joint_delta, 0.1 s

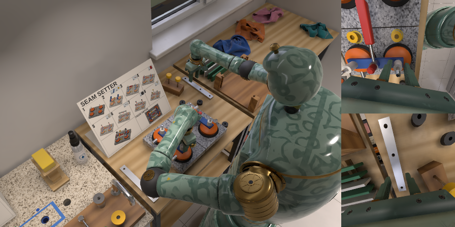R joints 51 36 -24 53 79 -112 -131, 545 -463 62, 1 0 -100, 30 95 0, 40. L joints 69 14 -85 103 103 -115 6, 374 0 110, 0 0 -100, -87 50 0, 32. Torso joints 365. Base. Camera 114 613 1123, 30 -57 -77, -87 -49 2

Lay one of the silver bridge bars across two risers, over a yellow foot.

R491489493468472550465500 L529516511523544480558500 T501 B500500500
